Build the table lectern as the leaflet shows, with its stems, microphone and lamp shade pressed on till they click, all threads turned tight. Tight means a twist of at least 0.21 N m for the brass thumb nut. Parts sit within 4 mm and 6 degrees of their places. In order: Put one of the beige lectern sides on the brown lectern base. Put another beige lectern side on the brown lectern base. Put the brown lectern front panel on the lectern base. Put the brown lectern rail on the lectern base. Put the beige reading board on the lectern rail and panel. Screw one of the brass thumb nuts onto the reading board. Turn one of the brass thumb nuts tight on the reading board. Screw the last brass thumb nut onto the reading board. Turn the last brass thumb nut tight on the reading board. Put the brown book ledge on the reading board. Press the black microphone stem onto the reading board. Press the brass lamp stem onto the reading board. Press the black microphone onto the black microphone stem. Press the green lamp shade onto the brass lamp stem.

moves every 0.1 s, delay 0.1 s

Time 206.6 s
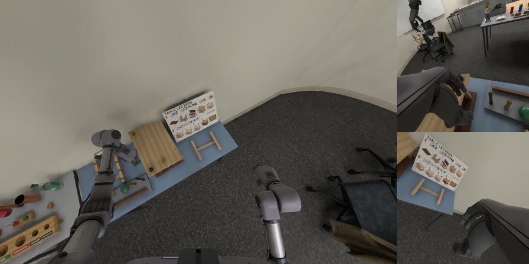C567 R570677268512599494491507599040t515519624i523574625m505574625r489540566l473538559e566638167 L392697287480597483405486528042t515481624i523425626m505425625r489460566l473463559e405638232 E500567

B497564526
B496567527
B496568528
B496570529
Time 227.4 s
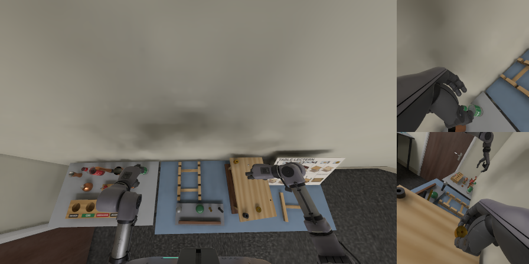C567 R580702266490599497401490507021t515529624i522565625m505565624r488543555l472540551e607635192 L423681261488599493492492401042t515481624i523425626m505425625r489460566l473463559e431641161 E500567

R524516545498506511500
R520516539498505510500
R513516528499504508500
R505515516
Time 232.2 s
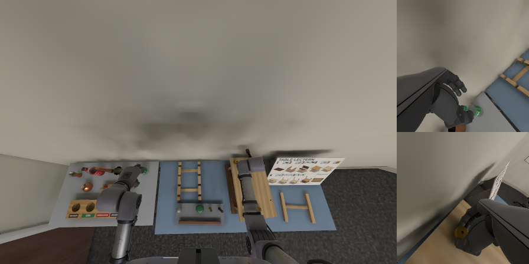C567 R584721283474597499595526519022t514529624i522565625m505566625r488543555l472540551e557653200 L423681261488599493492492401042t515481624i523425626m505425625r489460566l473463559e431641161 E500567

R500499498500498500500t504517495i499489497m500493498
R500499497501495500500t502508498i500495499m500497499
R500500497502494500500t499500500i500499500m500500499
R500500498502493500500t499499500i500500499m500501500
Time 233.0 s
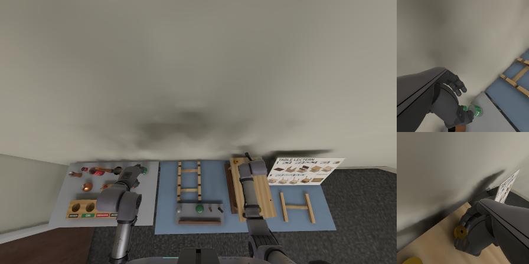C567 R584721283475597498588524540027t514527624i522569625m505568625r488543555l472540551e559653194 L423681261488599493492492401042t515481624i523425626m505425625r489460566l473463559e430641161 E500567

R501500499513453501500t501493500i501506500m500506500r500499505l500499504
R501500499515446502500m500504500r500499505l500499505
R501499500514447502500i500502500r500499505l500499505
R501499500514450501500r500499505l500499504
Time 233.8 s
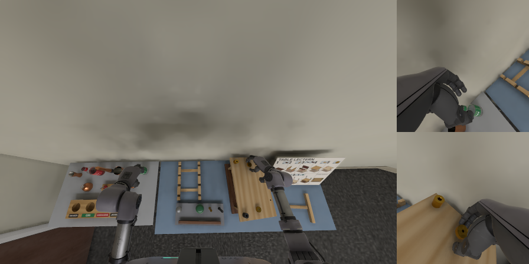C567 R584722282475597498474496597040t515520624i523574625m505574625r489540565l473538559e591644187 L423681261488599493492492401042t515481624i523425626m505425625r489460566l473463559e430641161 E500567

R501498501513448502500
R500498502514445502500
R500498502514446502500
R499498501509464502500
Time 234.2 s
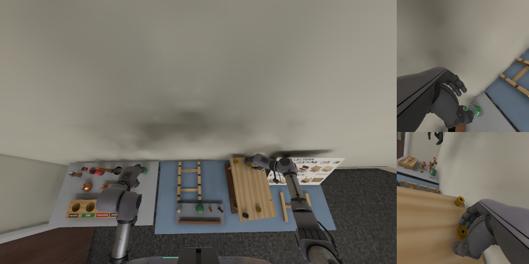C567 R584722282476597498416480550040t515520624i523574625m505574625r489540566l473538559e598642206 L423681261488599493492492401042t515481624i523425626m505425625r489460566l473463559e431641161 E500567

R499499500503485502500
hold
R500500500499500500500
hold
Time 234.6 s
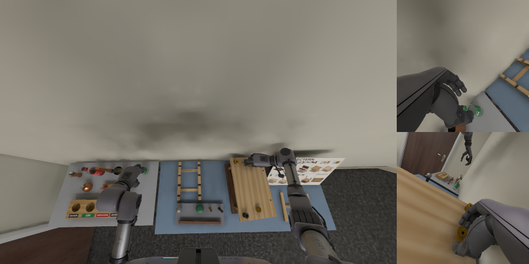C567 R584722283474597499405475518040t515520624i523574625m505574625r489540566l473538559e595642217 L423681261488599493492492401042t515481624i523425626m505425625r489460566l473463559e431641161 E500567

hold
R500500500499502500500t500502500i500499500m500499500
R500500500499504500500t500505500i500496500m500495500
R500500500499505500500t500505500
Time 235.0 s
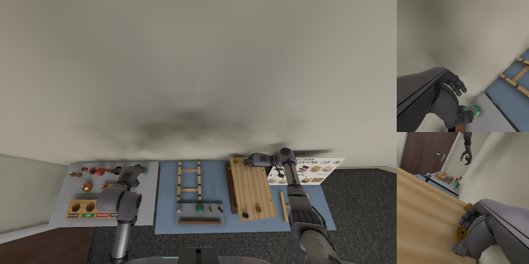C567 R584721283474597498405475521038t515520624i523574625m505573625r489540566l473538559e596642216 L423681261488599493492492401042t515481624i523425626m505425625r489460566l473463559e430641161 E500567

R500500500499504500500t500505500i500496500m500495500
R500500500499504500500t500504500i500496500m500495500
R500500500499505500500t500504500i500496500m500495500
R500500500498506500500t500504500i500496500m500495500
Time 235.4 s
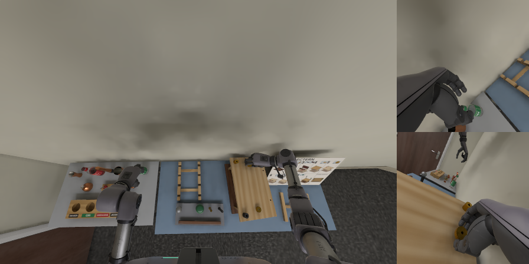C567 R584721283474597498407476526028t515525624i522569625m505568625r489540566l473538559e596642215 L423681261488599493492492401042t515481624i523425626m505425625r489460566l473463559e430641161 E500567

R500500500498508500500t500499500i500496500m500501500
R500501499495518499500i500496500
R500501499492530499500t501509498i500498499m500496498r500500499l500500499
R501501499489540499500t502517496i500494498m500491497r500500497l500500497
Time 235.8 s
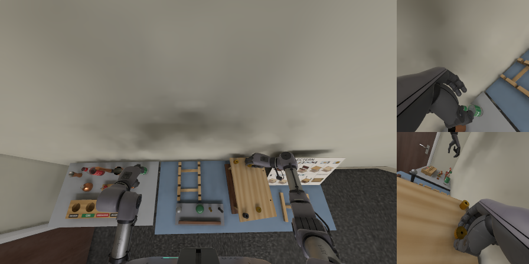C567 R584722283475597498415479548026t515525625i522565626m505567626r489540566l473538559e598642205 L423681261488599493492492401042t515481624i523425626m505425625r489460566l473463559e430641161 E500567

R501500499488546499500t502522493i499491497m500488496
R500500499488548499500t502519494r500500497
R500500499488548498500i499489497r500500497l500500498
R500500500488548498500l500500498
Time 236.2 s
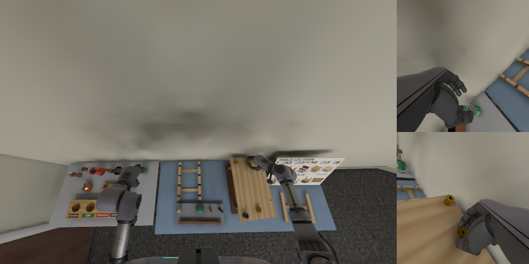C567 R584722282474596497463493593022t515530624i522566625m505567625r489540563l473538557e592644188 L423681261488599493492492401042t515481624i523425626m505425625r489460566l473463559e431641161 E500567

R500500500488547498500r500500497l500500498
R500500499488548498500r500501497l500500498
R500500499487548498500
R501501499486549498500r500501497l500501498
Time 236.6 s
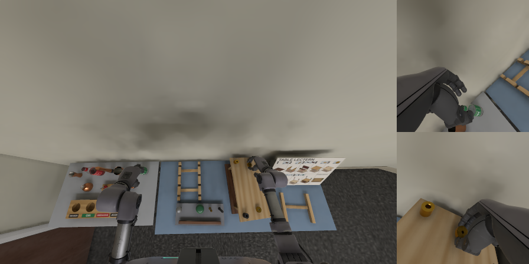C567 R583721283473596498524509597022t515530624i522566625m505566626r489540559l473538554e578648183 L423681261488599493492492401042t515481624i523425626m505425625r489460566l473463559e431641161 E500567

R501501499486550498500
R500500499486552497500
R500500499486549498500t500517495r500501499l500501498
R500500499489536498500
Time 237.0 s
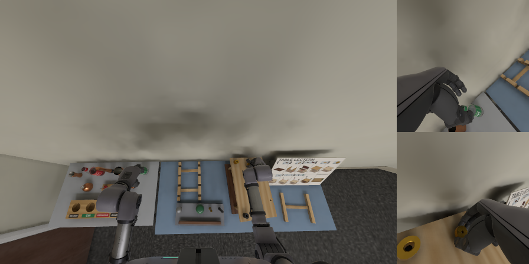C567 R583722283473596499581523553022t516530624i522566625m505566626r488541557l473539553e562652191 L423681261488599493492492401042t515481624i523425626m505425625r489460566l473463559e431641160 E500567

R501500498495515499500
R500500498
R500500498499500500500
Rt501516495i499491497m500490496r500501500l500501500
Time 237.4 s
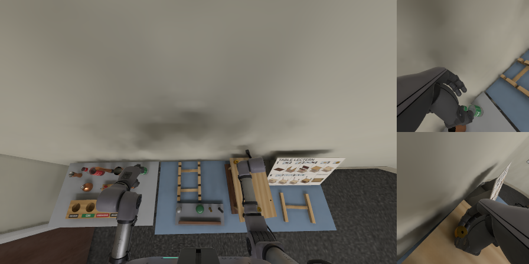C567 R583722283474597499594525522022t515529624i522566625m505566626r488542556l472539551e557653198 L423681261488599493492492401042t515481624i523425626m505425625r489460566l473463559e431641160 E500567

R500500498500498500500t500507498i500496499m500495498
R501500498500496500500t500499500i500501500m500500501r500499500l500499500
R501500498501494500500m500501500r500499500l500499500
R500500498501493500500i500501500
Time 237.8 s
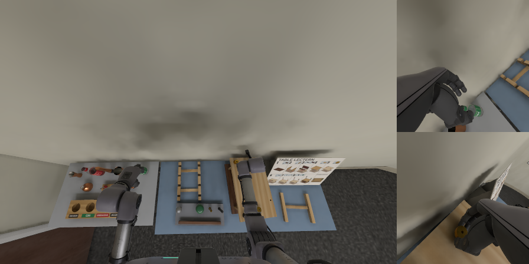C567 R583722283475597499594525524024t516528624i522567625m505566626r488543556l472540551e557653198 L423681261488599493492492401042t515481624i523425626m505425625r489460566l473463559e431641161 E500567

R500500498503488501500t499500500m500501499
R500500499504483501500t500498500i500501500m500502500
R500500500507475501500t500494500i500505500m500506500r500500502l500500501
R500500500509466501500t500492500i501507500m500506500r500499505l500499504
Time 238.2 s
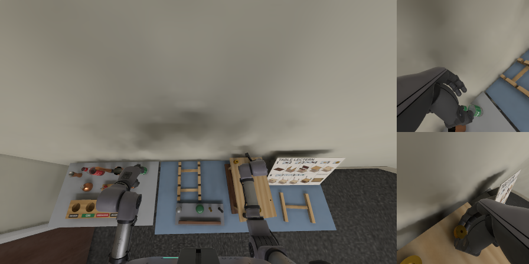C567 R584721283474597498586524545028t515526624i522569625m505568626r488542556l472539551e561653192 L423681261488599493492492401042t515481624i523425626m505425625r489460566l473463559e430641161 E500567

R501500499512456501500t500494500r500498506l501498505
R501500500514448501500t500497500i500501500r500498506l500498505
R501499500515447502500r500499505l500500505
R501499501514450502500
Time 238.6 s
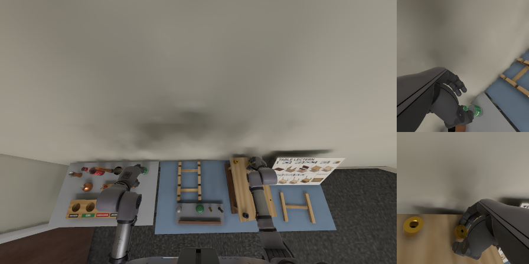C567 R583722282475597497538513592040t515520624i523575625m505574626r489540563l473537556e576649184 L423681261488599493492492401042t515481624i523425626m505425625r489460566l473463559e430641161 E500567

R501499500513452502500r500500502
R501499501513452502500l500500501
R502498501513452502500r500500501
R501499501513451502500
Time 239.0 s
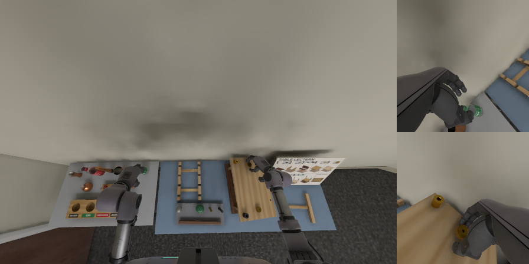C567 R584722282475597497477497597040t515519624i523574625m505574626r489540565l473538559e590644187 L423681261488599493492492401042t515481624i523425626m505425625r489460566l473463559e430641161 E500567

R500498502514449503500
R500498503514447503500
R500498502515445502500
R499498502511459502500
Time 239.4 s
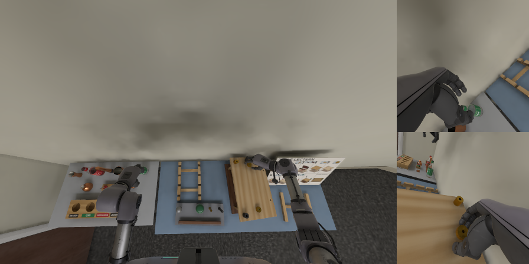C567 R584722282475597498418480554040t515519624i523574625m505574626r489540566l473538559e598642205 L423681261488599493492492401042t515481624i523425626m505425625r489460566l473463559e431641161 E500567

R499498501504481502500
hold
hold
R500500500499502500500t500501500i500499500m500499500
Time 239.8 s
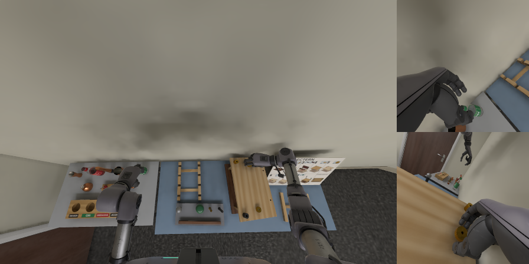C567 R584722283474597498405475519040t515519624i523574625m505574626r489540566l473538559e595642217 L423681261488599493492492401042t515481624i523425626m505425625r489460566l473463559e431641161 E500567

R500501500499504500500t500504500i500496500m500495500
R500501500499505499500t500505500i500495500m500494500
R500500500499504499500t500505500i500495500m500494500
R500500500499504500500t500504500i500495500m500494500
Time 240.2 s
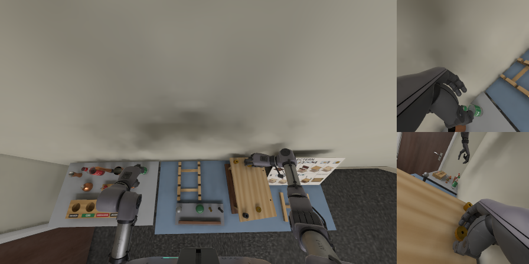C567 R584722283474597498406475523033t515522624i523571625m505570626r489540566l473538559e596642216 L423681261488599493492492401042t515481624i523425626m505425625r489460566l473463559e430641161 E500567

R500500500499505500500t500504500i500495500m500494500
R500500500498506500500t500504500i500495500m500497500
R501500499498508500500t500500499i500499500m500498499
R501500499495518500500t501507498i500496499m500495498r500500499l500500499
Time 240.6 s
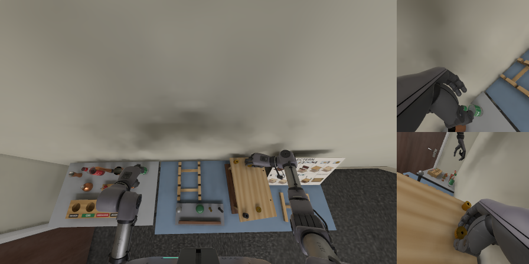C567 R584722283474597498408476531025t515526625i522566626m505565626r489540566l473538559e596642213 L423681261488599493492492401042t515481624i523425626m505425625r489460566l473463559e430641161 E500567

R500500499492530499500t502515496i499492497m500491496r500500497l500500497
R501500499489540499500t502520494i499489496m500489495
R501500499488547499500t502519495i499490497r500500497
R500501499487549499500m500489496r500500497l500500498
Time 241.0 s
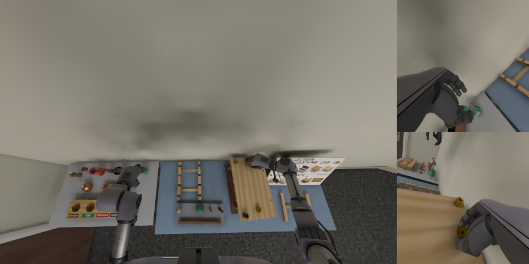C567 R584722283474597497433484572022t515528624i522565625m505565625r489540563l473538557e597642197 L423681261488599493492492401042t515481624i523425626m505425625r489460566l473463559e430641161 E500567

R500500499488550498500i499489497l500500498
R500500499488547498500r500500497l500500498
R500500499488547499500r500501497l500501498
R500500499488547498500
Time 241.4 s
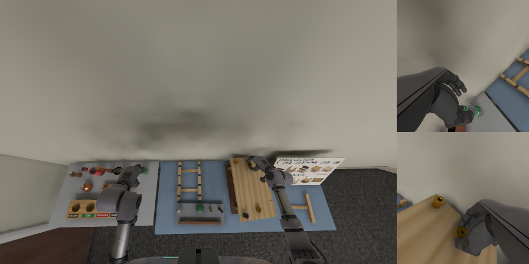C567 R584722283474596497496502600022t515529624i522566625m505565626r489540560l473538554e584647185 L423681261488599493492492401042t515481624i523425626m505425625r489460566l473463559e431641161 E500567

R499500499487550498500r500501497l500501498
R500500499487551498500
R500500499486551498500
R500500499486552498500m500488495r500501499l500501498
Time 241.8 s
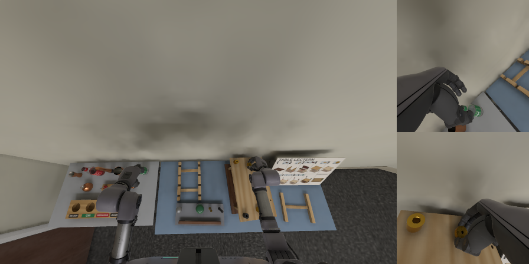C567 R584722283473596498563519576022t515529624i522566625m505565626r488541557l473539552e565652188 L423681261488599493492492401042t515481624i523425626m505425625r489460566l473463559e431641161 E500567

R500500499486550498500
R499500499489536498500
R499500499495516498500
hold
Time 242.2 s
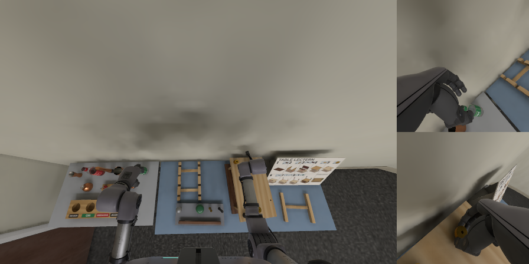C567 R584722283474597499593526526022t516529624i522566625m505565626r488542556l472540551e558653197 L423681261488599493492493401042t515481624i523425626m505425625r489460566l473463559e431641160 E500567

R500500498499500500500
hold
Rt501515495i499490497m500490496r500501500
R500500498500498500500t500507498i500495499m500495498
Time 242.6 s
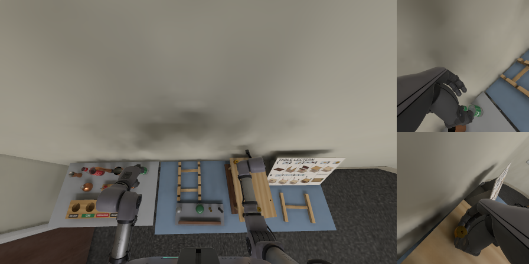C567 R584722283474597499594525522022t516529624i522566625m505565626r488542556l472540551e557653198 L423681261488599493492492401042t515481624i523425626m505425625r489460566l473463559e430641161 E500567

R500499498501496500500t499500500i500501500m500501500r500499500
R500499498501494500500t500499500r500499500
R500500498501493500500m500501500
R500500499503489501500t500499500i500500499
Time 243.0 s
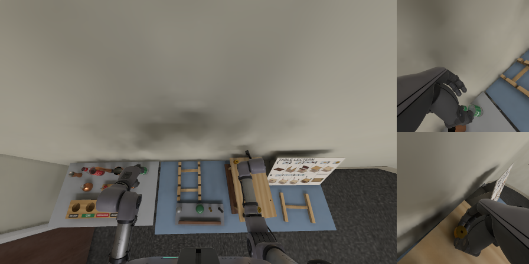C567 R584722283475597498593525527025t516527624i522568626m505567626r488542556l472540551e558653197 L423681261488599493492492401042t515481624i523425626m505425625r489460566l473463559e430641161 E500567

R500500499504483501500t500498500i500501500m500502500
R500500499507474500500t500495500i500505500m500507500r500500502l500499501
R500500500509466501500t499493500i501507500m500508499r500499505l500499504
R500500499512457501500t499495500i500505499m500505499r500499507l500498506
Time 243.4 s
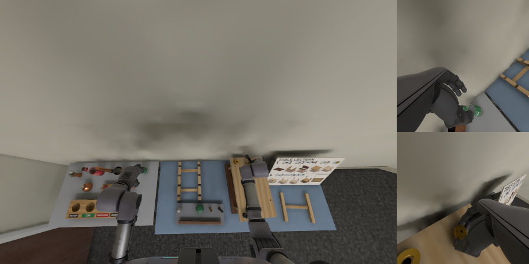C567 R583722283474597498579522557032t516524624i523571626m505571626r488542557l472539551e563652189 L423681261488599493492492401042t515481624i523425626m505425625r489460566l473463559e430641161 E500567

R501500500514449501500i500501500r500498506l500499506
R501500500514447502500r500499505l500499505
R502499501514449502500
R502498501514451502500
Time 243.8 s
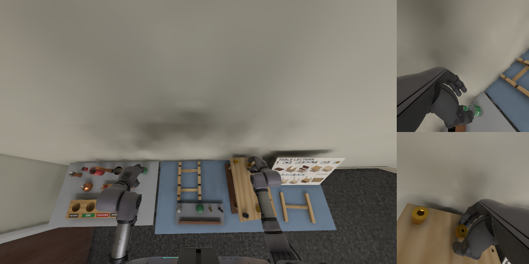C567 R583722282475597497529511595039t515520624i523574625m505574625r489540564l473538558e576649184 L423681261488599493492492401042t515481624i523425626m505425625r489460566l473463559e430641161 E500567

R501499500513453502500l500500501
R501499501513453502500r500500501
R500499501513450502500
R500498502514449502500
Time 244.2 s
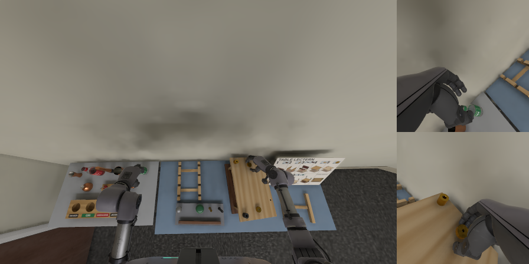C567 R584722282475597497461492592039t515520624i523574626m505574625r489540566l473538559e594643190 L423681261488599493492492401042t515481624i523425626m505425625r489460566l473463559e430641161 E500567

R500498502514446502500
R501498502514444502500
R500498502510459503500
R499498501504481502500
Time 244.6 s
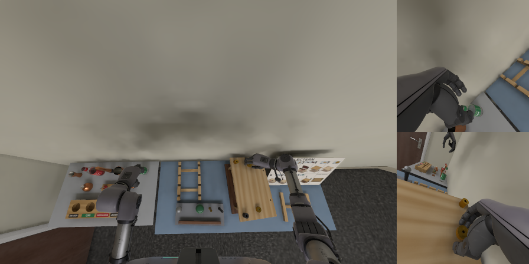C567 R584722283475597499407476527039t515520624i523574626m505574625r489540566l473538560e596642216 L423681261488599493492492401042t515481624i523425626m505425625r489460566l473463559e431641161 E500567

hold
hold
hold
hold
